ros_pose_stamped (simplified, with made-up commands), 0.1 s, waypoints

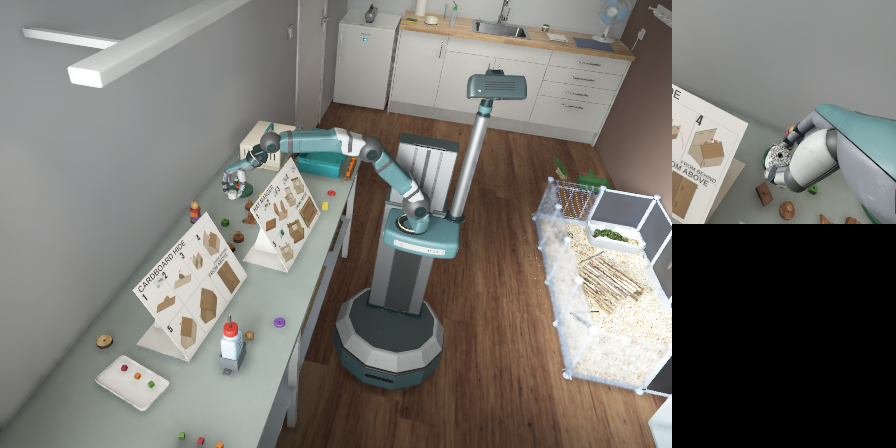R 372 -654 1091, 36 -2 -93, -5 -100 0, 15, tips 15 26 124, 15 66 125, 7 45 63. Base. Camera 1706 -9 2074, -78 -15 -60, -24 97 8
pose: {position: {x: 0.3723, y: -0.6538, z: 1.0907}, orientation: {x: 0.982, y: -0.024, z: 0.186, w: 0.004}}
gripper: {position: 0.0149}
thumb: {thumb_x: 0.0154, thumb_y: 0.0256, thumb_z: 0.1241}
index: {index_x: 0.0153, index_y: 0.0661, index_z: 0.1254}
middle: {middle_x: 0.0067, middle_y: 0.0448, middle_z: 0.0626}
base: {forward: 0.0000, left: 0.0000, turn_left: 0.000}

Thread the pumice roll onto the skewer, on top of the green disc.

pose: {position: {x: 0.3716, y: -0.6540, z: 1.0902}, orientation: {x: 0.982, y: -0.024, z: 0.185, w: 0.004}}
gripper: {position: 0.0000}
thumb: {thumb_x: 0.0162, thumb_y: 0.0390, thumb_z: 0.1212}
index: {index_x: 0.0175, index_y: 0.0538, index_z: 0.1219}
middle: {middle_x: 0.0067, middle_y: 0.0448, middle_z: 0.0625}
base: {forward: -0.0835, left: 0.0000, turn_left: 0.000}
